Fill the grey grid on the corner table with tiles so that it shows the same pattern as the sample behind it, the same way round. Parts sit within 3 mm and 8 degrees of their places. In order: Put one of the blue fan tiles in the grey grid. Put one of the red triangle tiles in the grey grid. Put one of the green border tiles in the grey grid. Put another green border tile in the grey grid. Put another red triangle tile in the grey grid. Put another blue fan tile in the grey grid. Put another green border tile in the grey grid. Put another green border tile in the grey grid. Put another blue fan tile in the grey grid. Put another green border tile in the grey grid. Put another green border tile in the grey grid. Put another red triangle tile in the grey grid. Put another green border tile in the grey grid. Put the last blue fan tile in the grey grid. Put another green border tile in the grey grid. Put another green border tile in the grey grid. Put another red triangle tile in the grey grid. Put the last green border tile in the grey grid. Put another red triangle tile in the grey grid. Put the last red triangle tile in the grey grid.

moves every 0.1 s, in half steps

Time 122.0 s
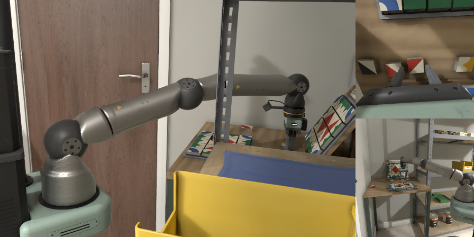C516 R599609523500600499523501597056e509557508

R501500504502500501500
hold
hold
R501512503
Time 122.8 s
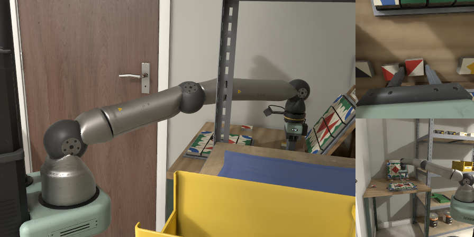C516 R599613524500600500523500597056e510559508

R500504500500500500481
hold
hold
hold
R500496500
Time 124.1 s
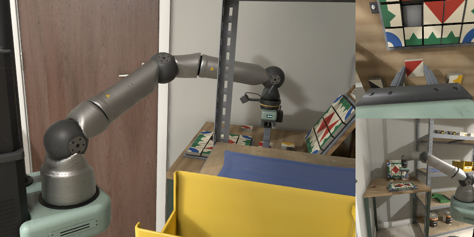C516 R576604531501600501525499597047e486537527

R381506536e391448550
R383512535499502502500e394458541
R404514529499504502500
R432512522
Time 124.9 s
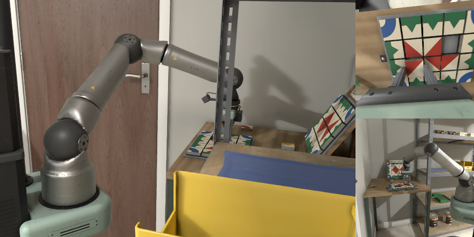C516 R547607540500600500527500596047e459526537

R502512501
R502524501
R499524502
R500516500
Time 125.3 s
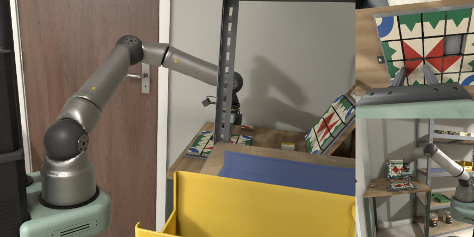C516 R547611540500600500527500596047e460527537

R500508500
R500504500500500500514
R500500500500500500509
hold
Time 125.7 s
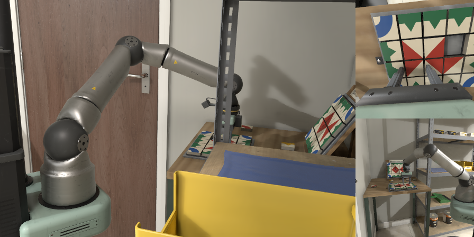C516 R547612540500600500527500596059e460528538

hold
R500498500
R500484500
R503472497
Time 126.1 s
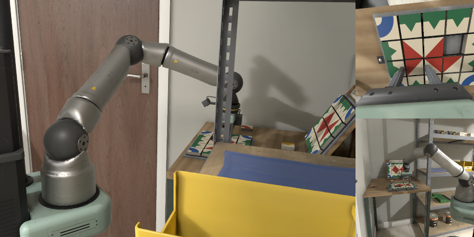C516 R547609540500600500527500596056e460527537

R524476485e515500492
R551486466500498500500e542512489
R583490447e573522476
R605488431500498500500e595532462
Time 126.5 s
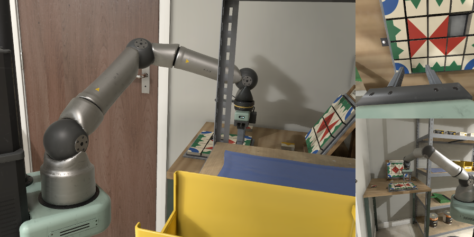C516 R561606531500600500526500596056e469529534

R613494426500496500500e603540450
R613502426e605548442
R616510424501498498500e607556432
R611516427501496498500e604564421
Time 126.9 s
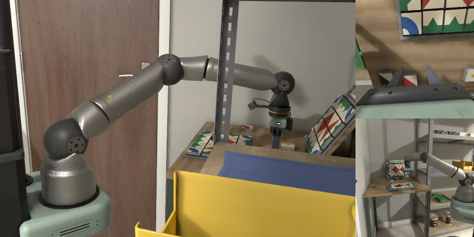C516 R583606516499600500524501597056e493540521

R587516442
R559512463
R528506484
R510502495
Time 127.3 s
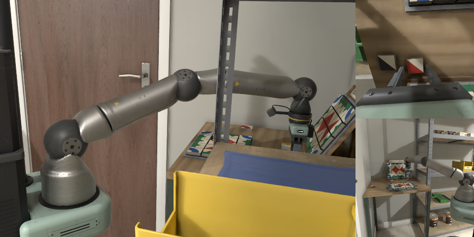C516 R597609507500600500523500597056e507550508

hold
R500500500
R500502500
R500512500
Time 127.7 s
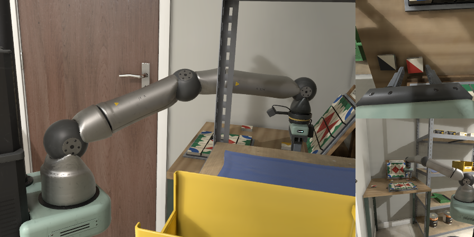C516 R597609507500600500523500597056e507550508

R500524500
R502524501
R500516500
R500510500
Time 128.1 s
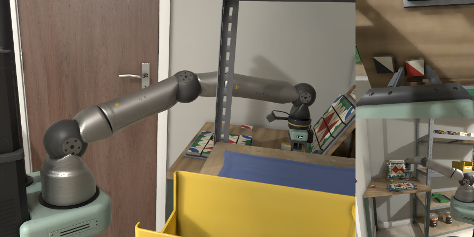C516 R597614507500600500523500597056e507551509

R500504500500500500481
R500502500
hold
hold
R500496500
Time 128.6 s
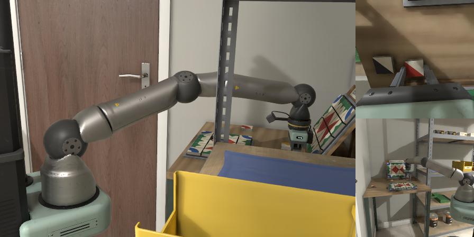C516 R597614507500600500523500597047e507551509

R500474500
R497452503
R481458519
R463476542
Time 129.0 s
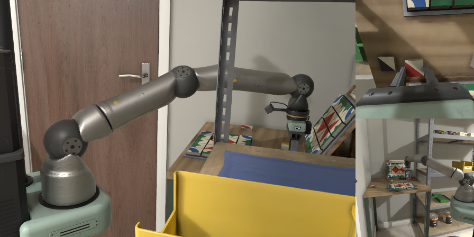C516 R594606510500600500523500597047e505547510

R442484567e443466565
R424486584500502500500e426464577
R417490593
R415492592499502502500
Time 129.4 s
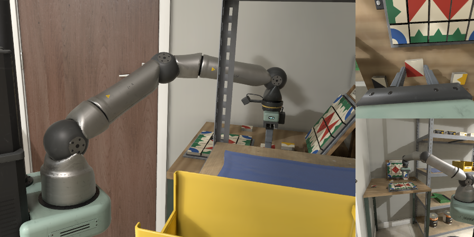C516 R580604526501600500524499597047e489539524

R417496593499502502500
R417498593500502500500e424480553
R417502593500502500500e422488550
R414506594499502502500
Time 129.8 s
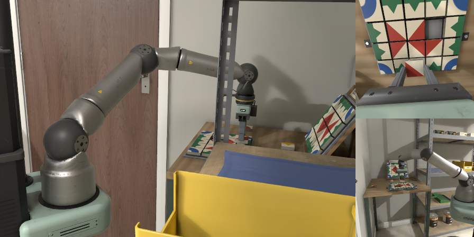C516 R559604549500600500526500597047e472534536

R417510591499502502500
R421510587500502500500
R437510570500502500500e447504527
R456510549
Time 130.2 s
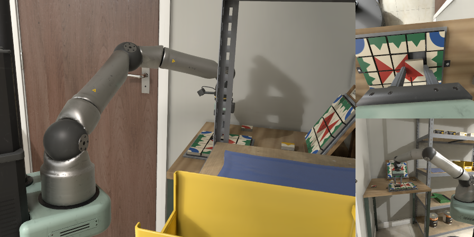C516 R544606565500600500527500596047e458533542

R479506525
hold
R500500500
hold
R500502500
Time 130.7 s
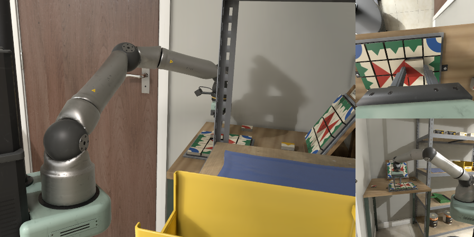C516 R542607568500600500527500596047e456533544

R500512500
R500522500500502500500
R502522501
R503516499
